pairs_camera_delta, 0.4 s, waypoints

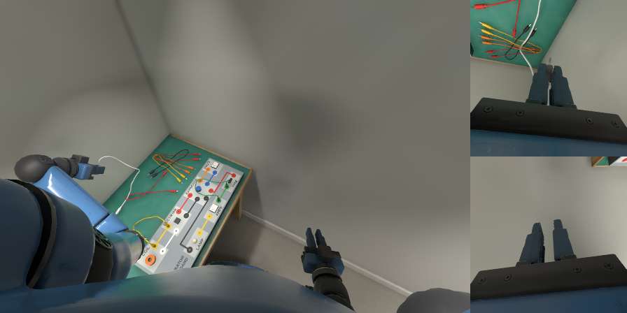R 253 251 611, 14 -43 89, -99 -13 9, 18. L -524 49 727, 3 8 100, -96 -27 5, 10. Base. Camera 900, 0 -57 -82

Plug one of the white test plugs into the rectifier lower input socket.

R: position x=+0 y=+0 z=+0 | L: position x=+3 y=-33 z=-35 rotation rx=+11.7 ry=+0.9 rz=-12.8 grip=-10 | base forward=+0 left=+0 turn_left=+0.0
